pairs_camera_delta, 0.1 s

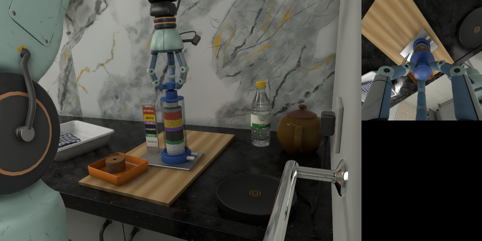R -30 -104 807, 7 96 27, -14 28 -95, 36, tips 0 -24 146, 23 13 146, -23 13 146. Base. Camera 369, -7 -96 -28

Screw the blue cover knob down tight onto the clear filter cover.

position x=+0 y=+1 z=-1 rotation rx=-0.8 ry=-7.8 rz=-1.8 grip=+5 thumb thumb_x=+0 thumb_y=-4 thumb_z=+0 index index_x=+3 index_y=+1 index_z=+0 middle middle_x=-3 middle_y=+2 middle_z=+0 | base forward=+0 left=+0 turn_left=+0.0
